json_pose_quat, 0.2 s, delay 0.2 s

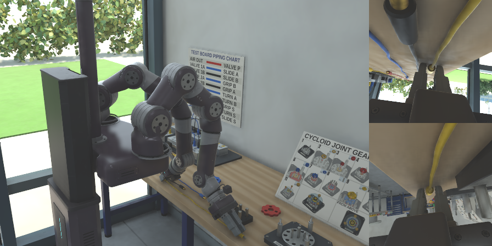R 303 -365 760, 12 -76 -64, 99 16 0, 17. L 312 132 758, 1 74 -67, -100 3 1, 16. Base. Camera -493 -1137 1517, 56 77 -31, 81 -58 1
{"right": {"position": [0.303, -0.365, 0.760], "rotation": [0.325, 0.587, 0.687, -0.277], "gripper": 0.017}, "left": {"position": [0.312, 0.132, 0.758], "rotation": [0.286, -0.637, 0.656, 0.285], "gripper": 0.016}, "base": [0.000, 0.000, 0.000]}

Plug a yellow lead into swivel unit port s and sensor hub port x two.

{"right": {"position": [0.303, -0.366, 0.758], "rotation": [0.325, 0.588, 0.688, -0.276]}, "left": {"position": [0.312, 0.132, 0.759], "rotation": [0.286, -0.637, 0.657, 0.283]}}
